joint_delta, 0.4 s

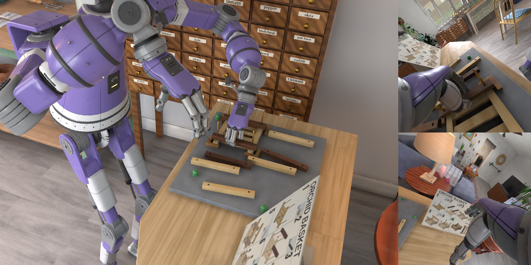R joints 111 51 -60 103 -106 100 -134, 491 -219 434, 0 0 -100, 100 0 0, 96, tips 15 -12 123, 21 106 124, 4 106 125, -13 107 122. L joints 62 65 -72 106 97 -47 -48, 389 194 48, -1 -1 -100, -26 97 -1, 13, tips 15 -31 124, 24 -59 125, 7 -59 125, -10 -43 56. Torso joints 515. Base. Camera 903 -742 927, -45 64 -63, 81 59 3

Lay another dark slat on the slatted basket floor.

L501501500502499499502502t500501500i500498500m500498500r500500500 B500500500
